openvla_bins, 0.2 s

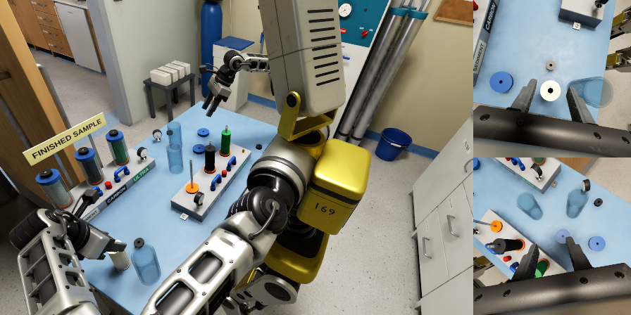R -115 -187 950, -51 75 42, -37 -63 68, 48. L -316 212 612, 14 40 91, 89 36 -30, 53. Base. Camera 717, 8 -75 -66

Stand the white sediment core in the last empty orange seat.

128 128 128 128 128 128 112 128 133 134 128 128 128 123 128 128 128
